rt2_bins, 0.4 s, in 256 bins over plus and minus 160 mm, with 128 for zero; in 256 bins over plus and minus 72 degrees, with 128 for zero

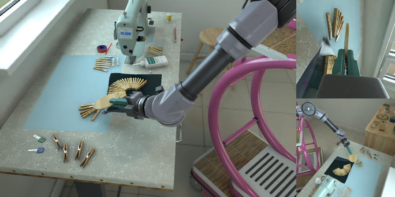R 456 640 80, 89 22 -40, 38 11 92, 3. Camera -143 963 687, 59 -47 -66, -62 -78 0

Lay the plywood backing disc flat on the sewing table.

0 203 132 129 128 131 127 255
